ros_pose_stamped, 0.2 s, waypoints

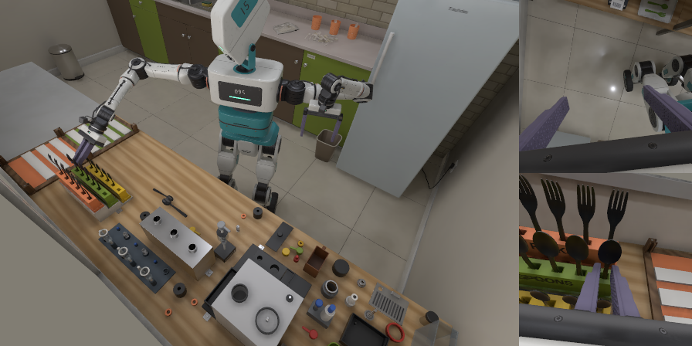R 546 -660 137, 76 -31 -58, -38 -93 1, 17. L 199 380 264, 0 0 -100, 0 -100 0, 128. Base. Camera 1148 314 1016, -65 -13 -75, -24 97 4
right_pose: {position: {x: 0.5456, y: -0.6599, z: 0.1373}, orientation: {x: 0.872, y: -0.169, z: 0.451, w: 0.091}}
right_gripper: {position: 0.0174}
left_pose: {position: {x: 0.1994, y: 0.3796, z: 0.2638}, orientation: {x: 1.000, y: 0.001, z: 0.000, w: 0.000}}
left_gripper: {position: 0.1280}
base: {forward: 0.0000, left: 0.0000, turn_left: 0.000}

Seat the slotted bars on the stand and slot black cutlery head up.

right_pose: {position: {x: 0.5456, y: -0.6601, z: 0.1378}, orientation: {x: 0.872, y: -0.168, z: 0.451, w: 0.087}}
right_gripper: {position: 0.0154}
left_pose: {position: {x: 0.2000, y: 0.3800, z: 0.2636}, orientation: {x: 1.000, y: 0.001, z: 0.000, w: 0.000}}
base: {forward: -0.0001, left: 0.0001, turn_left: 0.000}
